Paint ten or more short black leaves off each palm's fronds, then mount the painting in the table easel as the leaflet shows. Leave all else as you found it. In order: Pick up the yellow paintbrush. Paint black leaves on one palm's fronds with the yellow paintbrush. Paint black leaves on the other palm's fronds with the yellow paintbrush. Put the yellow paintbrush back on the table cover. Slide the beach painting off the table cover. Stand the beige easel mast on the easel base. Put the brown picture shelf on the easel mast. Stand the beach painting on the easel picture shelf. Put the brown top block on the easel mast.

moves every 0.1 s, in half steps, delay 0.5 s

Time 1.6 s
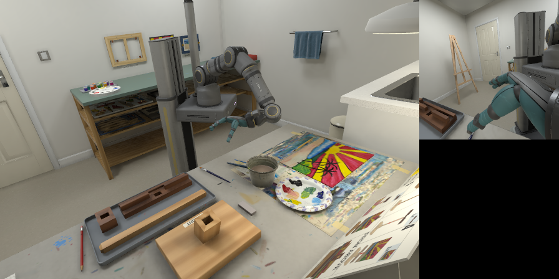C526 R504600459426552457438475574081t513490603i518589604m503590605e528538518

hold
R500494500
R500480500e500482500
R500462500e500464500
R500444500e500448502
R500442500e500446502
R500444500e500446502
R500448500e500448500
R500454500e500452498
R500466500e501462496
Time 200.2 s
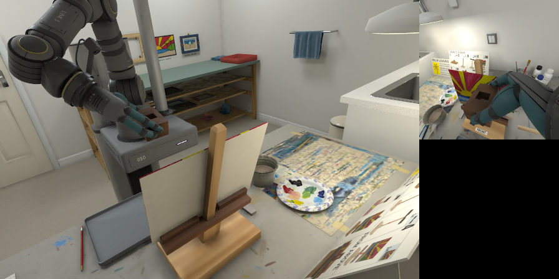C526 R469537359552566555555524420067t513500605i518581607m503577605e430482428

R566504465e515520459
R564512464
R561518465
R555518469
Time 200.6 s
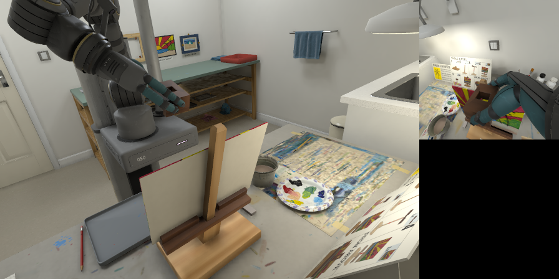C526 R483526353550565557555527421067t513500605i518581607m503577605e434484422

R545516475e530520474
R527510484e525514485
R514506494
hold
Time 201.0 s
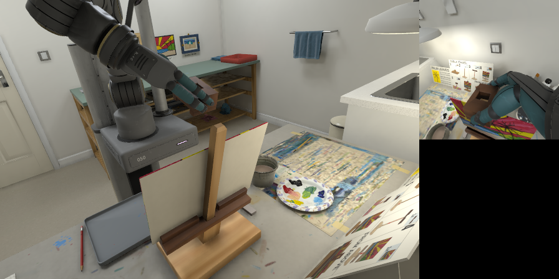C526 R495526346550565558555528421067t513500605i518581607m503577605e437488414

hold
R498498499
hold
R498504499
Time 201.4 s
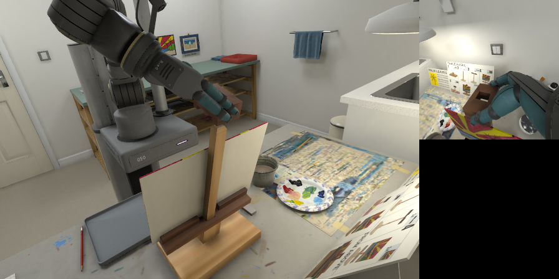C526 R502529342550565557555528421067t513500605i518581607m503577605e442491411

R497514501499502497500
R496524503
R496530505497500496500
R497532507497500496500
R497530505
R496526505
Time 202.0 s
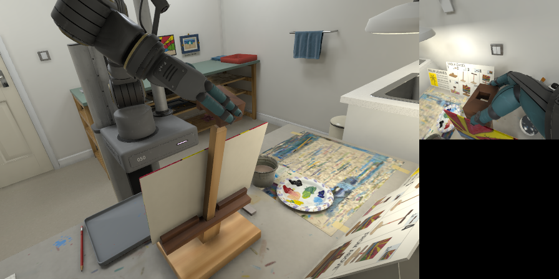C526 R502530342550565557554528421067t513500605i518581607m503577605e442491411

R496524505
R496524505
R496524505
R496524505
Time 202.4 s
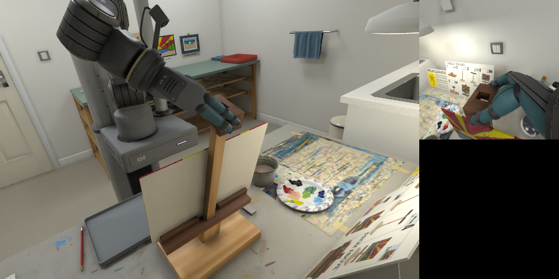C526 R502535343552565556555525420067t513500605i518581607m503577605e441490412

R495524506
R495528506
R495532506
R495534506
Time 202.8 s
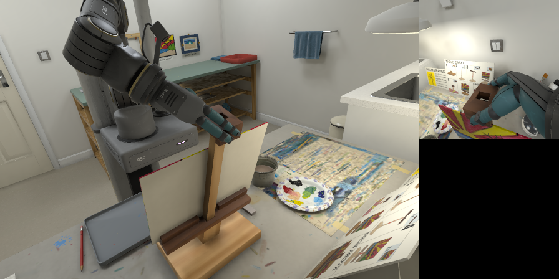C526 R501540344552564556555525420067t513500605i518581607m503577605e441490413

R495530506
R496524505
R496520505
R496514503
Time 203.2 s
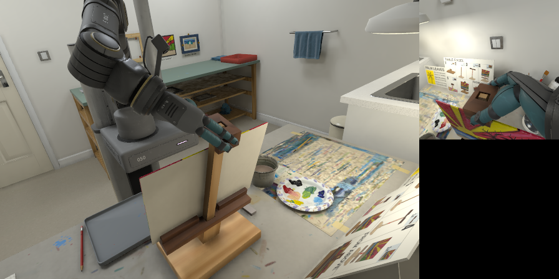C526 R500545345552565556554525420067t513500605i518581607m503577605e441490413

hold
hold
Rt499508501i499497501m501494501
Rt499504500i499499500m500497500
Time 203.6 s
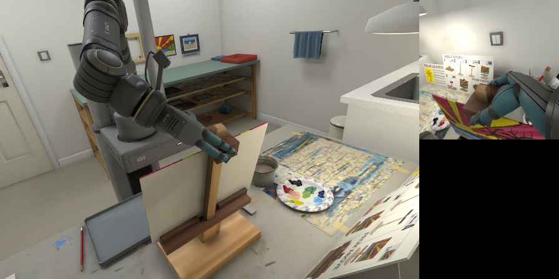C526 R500550346552564556555525420067t513500605i518581607m503577605e440490412

Rt499500500i500499500m499500500
Rt500499500i500501500m500501499
Rt500499501m500502500
Rt500499501m500503500
Rt500498500i500501500m500504500
Rt499495499i500503499m500510500
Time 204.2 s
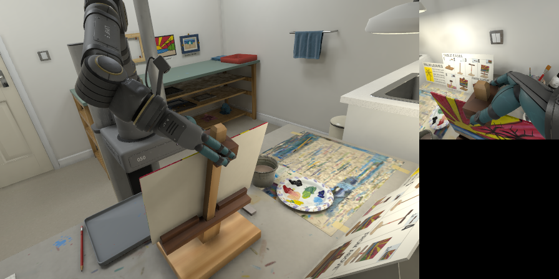C526 R499551347552565556555525420068t513498605i518581607m503577606e440490412

Rt499493498i500505498m500510500
Rt499493498i500507498
Rt499496499i500507498
Rt500499500
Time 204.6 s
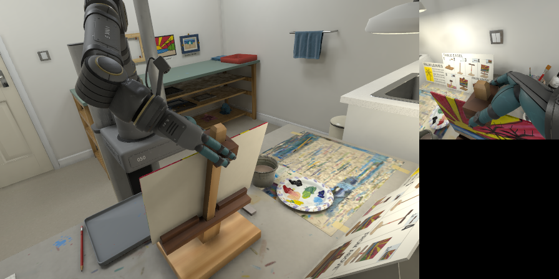C526 R499551347552565556555525420073t514496605i518583606m503580605e440490412

Ri500502499
hold
hold
hold
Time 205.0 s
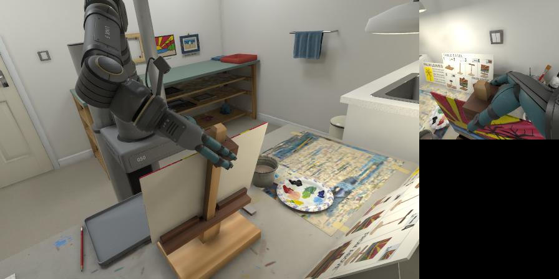C526 R499551347552565556555525420081t513489603i518588605m503589605e440490412

hold
R495496496
R490488489
R483480481
R476472475
R469462467
R461452457
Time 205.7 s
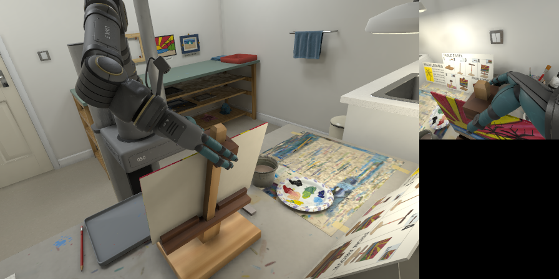C526 R499551347552565556555525420081t513489603i518590604m503590605e440490412

R455444450
R452442448
R457448455
R467460467
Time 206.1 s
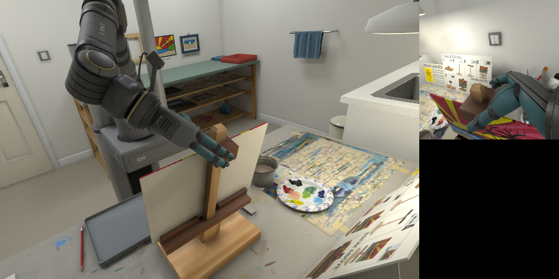C526 R496547343552565556555525420081t513489603i518590604m503590605e440491411

R481476480
hold
hold
hold
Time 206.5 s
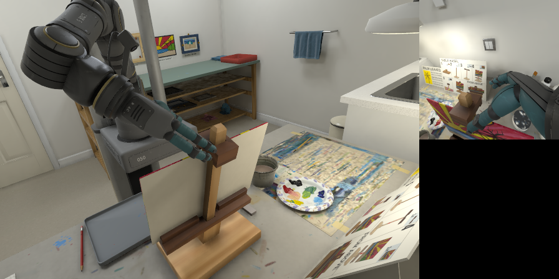C526 R488538335552565556555525420081t513489603i518590604m503590605e438495405

hold
hold
hold
hold
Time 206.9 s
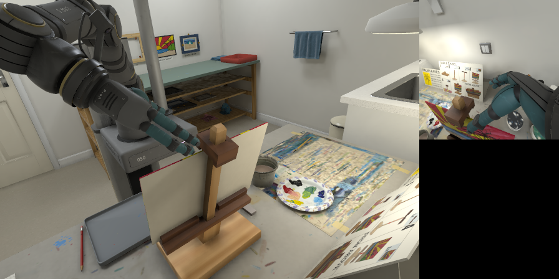C526 R485534331552565556555525420081t513489603i518590604m503590605e438496403

hold
hold
hold
hold
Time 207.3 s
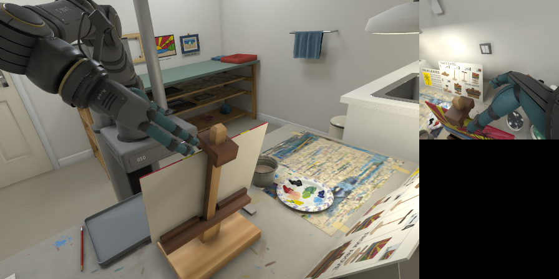C526 R485534331552565556555525420081t513489603i518590604m503590605e438496403

hold
hold
hold
hold
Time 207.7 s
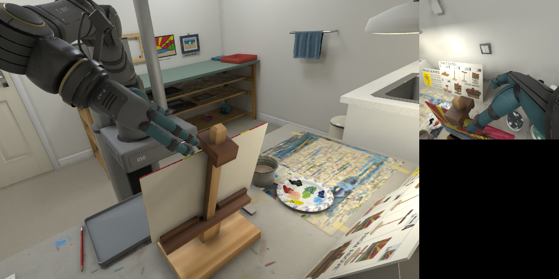C526 R485534331552565556555525420081t513489603i518590604m503590605e438496403

done
